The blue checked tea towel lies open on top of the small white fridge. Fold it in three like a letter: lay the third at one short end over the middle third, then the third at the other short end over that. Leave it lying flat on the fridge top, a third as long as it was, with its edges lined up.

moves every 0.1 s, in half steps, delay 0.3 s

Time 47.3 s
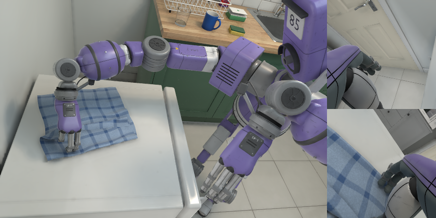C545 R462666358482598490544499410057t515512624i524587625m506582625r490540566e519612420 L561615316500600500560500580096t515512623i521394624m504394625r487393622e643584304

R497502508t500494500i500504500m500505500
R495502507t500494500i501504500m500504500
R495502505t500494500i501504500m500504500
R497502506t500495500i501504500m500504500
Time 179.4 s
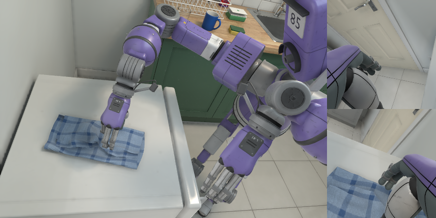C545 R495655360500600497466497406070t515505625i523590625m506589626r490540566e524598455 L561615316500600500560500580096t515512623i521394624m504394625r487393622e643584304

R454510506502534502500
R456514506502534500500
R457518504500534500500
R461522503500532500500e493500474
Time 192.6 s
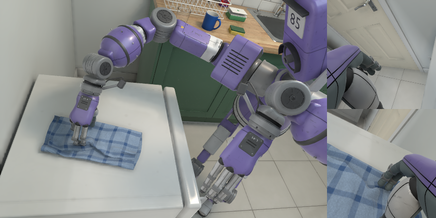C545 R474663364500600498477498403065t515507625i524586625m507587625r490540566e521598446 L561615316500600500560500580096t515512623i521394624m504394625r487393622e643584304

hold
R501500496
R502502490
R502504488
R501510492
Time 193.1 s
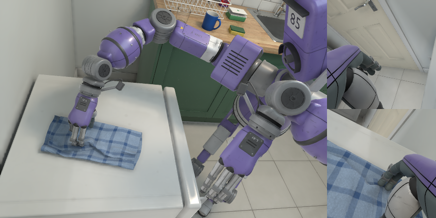C545 R473664364499600497476497403065t515507625i524586625m507587625r490540566e521599446 L561615316500600500560500580096t515512623i521394624m504394625r487393622e643584304

R500510498
R500508500
hold
hold
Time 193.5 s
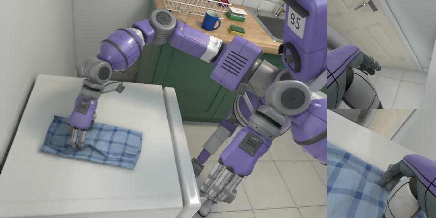C545 R473665363499600497476497403065t515507625i524586625m507587625r490540566e521599444 L561615316500600500560500580096t515512623i521394624m504394625r487393622e643584304

R500504502
hold
R500504500t501497500i500503500m500503501
R498504498m499504501
R499504496t501494500i500505500m499507501
R499504494t501493500i500504500m500507500
R499504494t500492500i500504500m500507500
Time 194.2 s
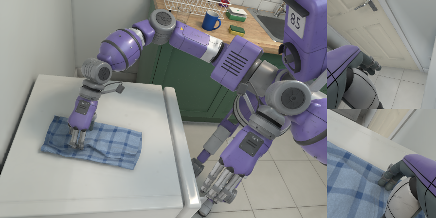C545 R473665362499600498476497403066t515506624i524587626m507587625r490540566e521599444 L561615316500600500560500580096t515512623i521394624m504394625r487393622e643584304

R499504494t500492499i500504500m500505499
R499504494t500491499i500506500m500505500
R497504493t501492499
R497502493t501491499i500506500m500504500
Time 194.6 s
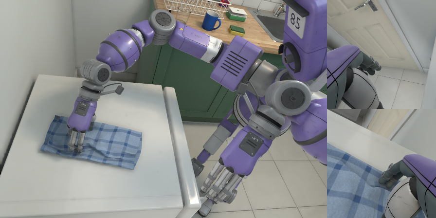C545 R473666361499600498476497403081t515498625i524593626m506596626r490540566e520599442 L561615316500600500560500580096t515512623i521394624m504394625r487393622e643584304

R497502493
R499504496500502500500
Rt500501500m500499500
R500502500500500500500t500510503i500496501m500496500r500500499
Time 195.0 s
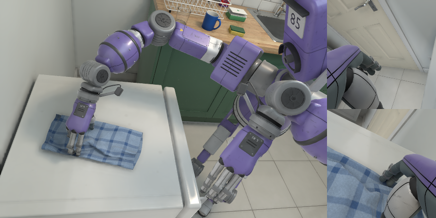C545 R473666360499600498476498403095t515490624i524600626m506600626r490540566e520599441 L561615316500600500560500580096t515512623i521394624m504394625r487393622e643584304

Rt500517504i499493501m500493500r500500497
Rt500518504i499493501m500492500
Rt500513503i500496500r500500497
Rt501506501m500498500r500500497
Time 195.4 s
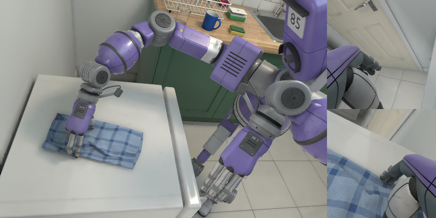C545 R473666359499600498476498403096t515488623i524601626m506600625r490540566e520599440 L561615316500600500560500580096t515512623i521394624m504394625r487393622e643584304

Rt501502500i500501499m500501500
R500506500t501500499i500502499r500500497
Rt500499499m500502500r500501498
R500496500m500501500r500501500
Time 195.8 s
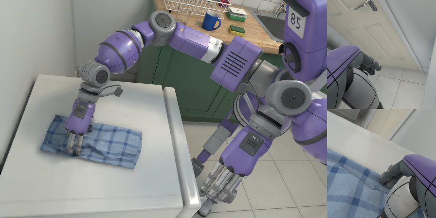C545 R473665359499600498476498403080t515499626i523594627m506593625r490540561e520599440 L561615316500600500560500580096t515512623i521394624m504394625r487393622e643584304

R500482500t500501500m501500500r500500502
R500466500t501508501i500496500m500496500
R500456500t501517502i500492501m500492500r500500501
R500464500500504500500t500498500i500501500m500499500r500500501
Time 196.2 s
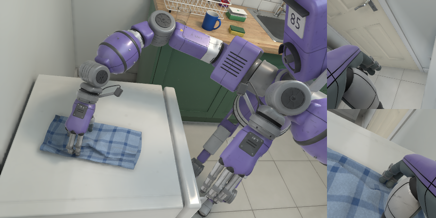C545 R473665359499600498476498403083t515497625i523596626m506594625r490541560e520598440 L561615316500600500560500580096t515512623i521394624m504394625r487393622e643584304

R500482500500506500500t500497499i500498500m500498500r500500505
Rt500494498m500499500
R500500500500502500500t500499499i500498500
Rt500502500i500498500r500500501
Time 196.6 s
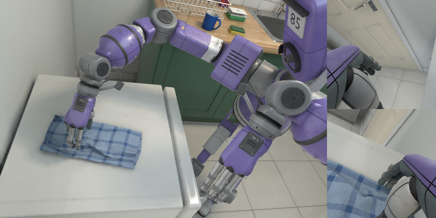C545 R473658359499600498474498403072t515504626i523592626m506590625r490541562e521596441 L561615316500600500560500580096t515512623i521394624m504394625r487393622e643584304

Rt500501500i500502500
Rt500510500i500497500m500495499r500500499
Rt500518500i500493500m500491499r500500497
Rt500501499i500498499m500501500r500500501
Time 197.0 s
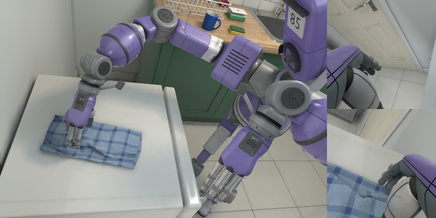C545 R473657359499600498473498404071t515503625i523590626m506588625r490541566e521595442 L561615316500600500560500580096t515512623i521394624m504394625r487393622e643584304

R500498500500504500500r500500501
R500496500500510500500
R502498498500518500500t500496500
R502502498500526500500
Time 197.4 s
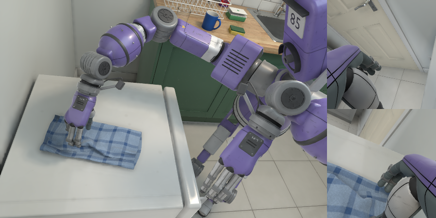C545 R473657359499600498472498404062t515509624i523587625m506586625r490540566e521595442 L561615316500600500560500580096t515512623i521394624m504394625r487393622e643584304

R505506497500530500500
R502508498500532500500
R502510498500534500500
R502512498500534500500
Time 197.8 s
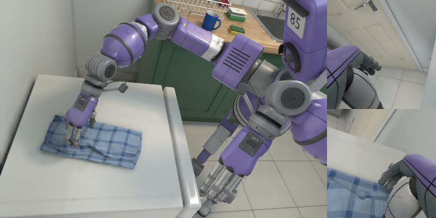C545 R473657359499600498459498409068t515505624i523588625m506588625r490541566e522593442 L561615316500600500560500580096t515512623i521394624m504394625r487393622e643584304

R502512498500534500500
R500512498500534500500
R500512498500534500500
R500514500500534500500
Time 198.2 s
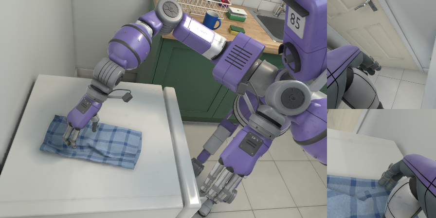C545 R474660359499600499436498423068t515505624i523588625m506588625r490541566e523586439 L561615316500600500560500580096t515512623i521394624m504394625r487393622e643584304

R500514500500532500500
R502512498500528500500
R500508498500522500500
R500506500500516498500
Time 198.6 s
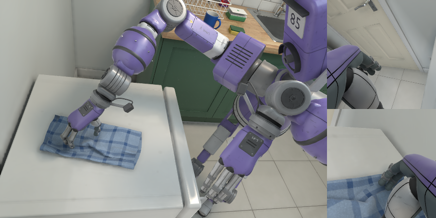C545 R473663358498600499420498440068t515505624i523588625m506588625r490541566e524581434 L561615316500600500560500580096t515512623i521394624m504394625r487393622e643584304

R500504500500510498500
hold
hold
hold
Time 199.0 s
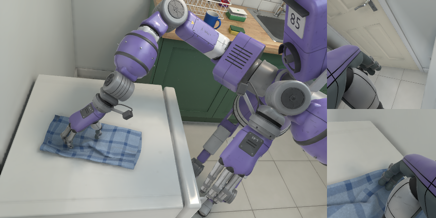C545 R474664358499600499413499451068t515505624i523588625m506588625r490541566e524581431 L561615316500600500560500580096t515512623i521394624m504394625r487393622e643584304

R500502500
R500506500500502502500
R500508500
R500508500
R500506500
R500504500
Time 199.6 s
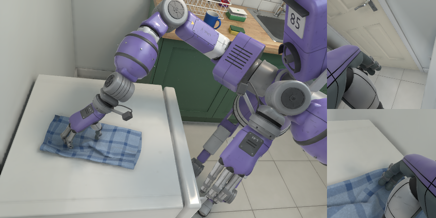C545 R474665358498600499412498452068t515505624i523588625m506588625r490541566e524581430 L561615316500600500560500580096t515512623i521394624m504394625r487393622e643584304

R500506502
Rt500501500
R500504502
hold
hold
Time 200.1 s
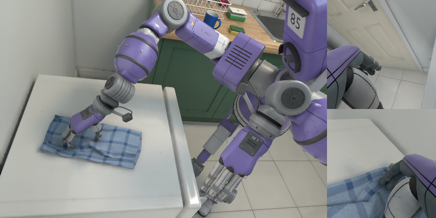C545 R474666358498600499412498452068t515505624i523588625m506588625r490541566e524581430 L561615316500600500560500580096t515512623i521394624m504394625r487393622e643584304

R500504500
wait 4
R500504502500498500500
R498504502t500497500i500503500m500503500
R494504499
R494504499t499495500i500504500m500505500
R494504499t499494500i500503500m500506500
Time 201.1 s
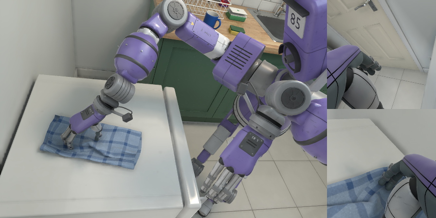C545 R474666358498600499412498452067t515506624i523588625m506588625r490541566e524581430 L561615316500600500560500580096t515512623i521394624m504394625r487393622e643584304

R492504499t499494500i500503500m500506500
R492504497500500500500t500493500i500504500m500507500
R492504497t500493500i500504500m500507500
R494504499t500492499i500505500m500508500
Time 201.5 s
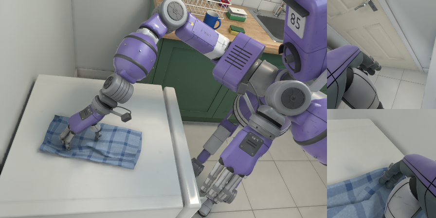C545 R473666358499600499413498451078t515500624i523593625m506593625r490541566e524582429 L561615316500600500560500580096t515512623i521394624m504394625r487393622e643584304

R494504499t500492498i500505500m500508499
R494506499t500492498m500507500
R494504497i500503500m500505500
hold
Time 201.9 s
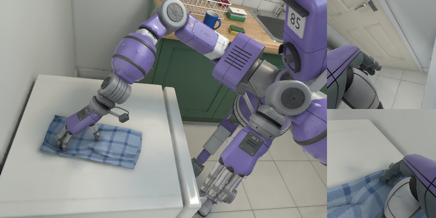C545 R471666357499600499413498451090t515494625i523597625m506600625r490541566e524582428 L561615316500600500560500580096t515512623i521394624m504394625r487393622e643584304

R498504500t501499499i500502500m500502500
Rt501501499m500501499
Rt500508502i500493501m500495500
Rt500516505i500488502m500490501r500500497
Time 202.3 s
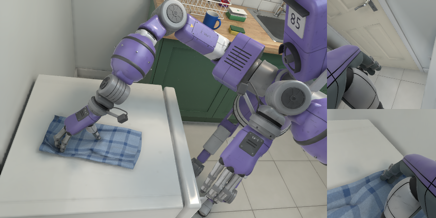C545 R471666357498600499413498451096t514487623i523602625m506605625r490541566e524582428 L561615316500600500560500580096t515512623i521394624m504394625r487393622e643584304

Ri500489501m500490501
Rt500509503i500495500m500495501r500500497
Rt501503501i500500499m500500499r500500497
Rt501501500m500502500
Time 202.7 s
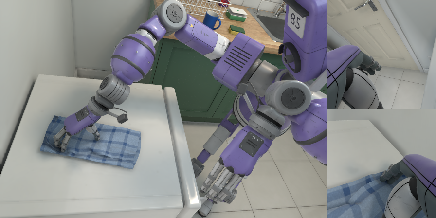C545 R470666356498600499413498451092t515492624i523597626m506601625r490541565e524582428 L561615316500600500560500580096t515512623i521394624m504394625r487393622e643584304

Rt501500500r500501498
Ri500501500r500501500
Rt501500500i500501500r500500501
Rr500499502
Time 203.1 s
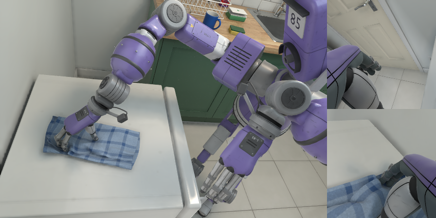C545 R471666356499600499413499451084t514496625i523593626m506597625r490541561e524582428 L561615316500600500560500580096t515512623i521394624m504394625r487393622e643584304

Rt501500500m500501500r500499502
Ri500501500r500500502
R500496502t501499500i500503500m500502500
R500482502t501496499i500507500m500505500r500500502
R500466500t500494498i500509499m500507500r500499503
R500454500t500494499i500507499m500506500
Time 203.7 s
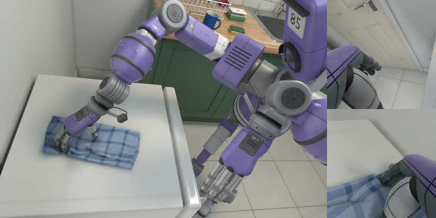C545 R471666357499600499413499451087t515495625i524595626m506598626r490541563e524582428 L561615316500600500560500580096t515512623i521394624m504394625r487393622e643584304

R504452499500498500500i500504499
R512454502500496500500
R536452505500492500500
R562446507500490498500
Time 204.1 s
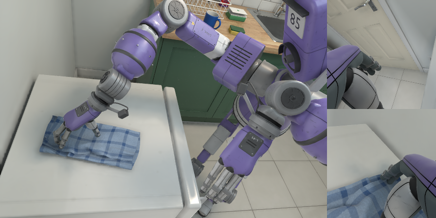C545 R471660357499600499413498451096t515490623i524604625m506605626r490540566e525580430 L561615316500600500560500580096t515512623i521394624m504394625r487393622e643584304

R580448509500488498500
R588456510500486498500
R591464513502486498500
R593468513502488498500
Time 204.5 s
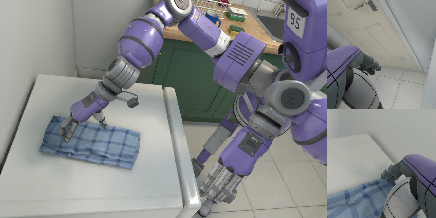C545 R480648358499600499416498446096t515488623i524606624m506606626r490540566e528574439 L561615316500600500560500580096t515512623i521394624m504394625r487393622e643584304

R595472512502488498500
R595476512500488498500
R597478512500486498500
R595480512500486498500
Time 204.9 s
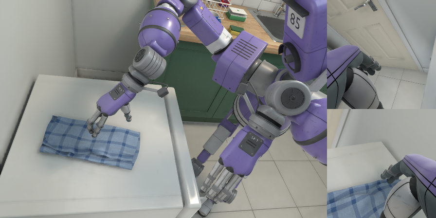C545 R499640360499600499421499438096t515488623i524606624m506606626r490540566e532570448 L561615316500600500560500580096t515512623i521394624m504394625r487393622e643584304

R597480512502488498500
R599480512502488498500e524474513
R588484510502488498500
R574488508500490498500
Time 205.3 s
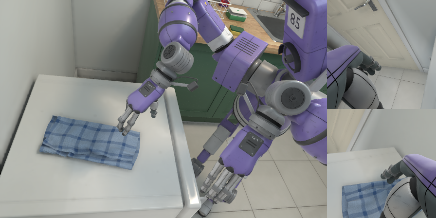C545 R516636362499600499427499432096t515488623i524606624m506606626r490540566e535569453 L561615316500600500560500580096t515512623i521394624m504394625r487393622e643584304

R556490506500492498500
R542492506500494498500
R524496502
hold
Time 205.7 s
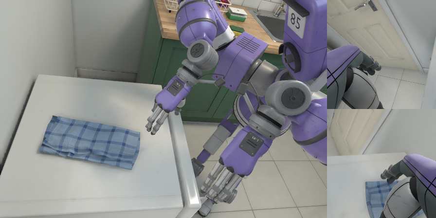C545 R535632365499600500432500426096t515488623i524606624m506606626r490540566e540564455 L561615316500600500560500580096t515512623i521394624m504394625r487393622e643584304

hold
R500500500
hold
hold
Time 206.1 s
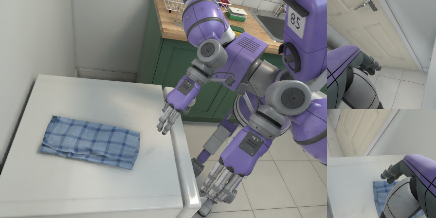C545 R541631365500600500434500425096t515488623i524606624m506606626r490540566e541562455 L561615316500600500560500580096t515512623i521394624m504394625r487393622e643584304

hold
hold
hold
hold
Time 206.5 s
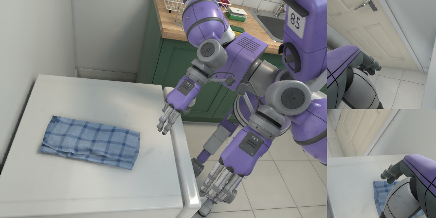C545 R541631365500600500434500425096t515488623i524606624m506606626r490540566e541562455 L561615316500600500560500580096t515512623i521394624m504394625r487393622e643584304

hold
hold
hold
hold
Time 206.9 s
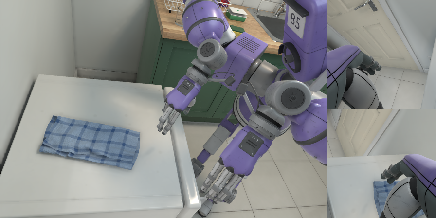C545 R541631365500600500434500425096t515488623i524606624m506606626r490540566e541563455 L561615316500600500560500580096t515512623i521394624m504394625r487393622e643584304

done
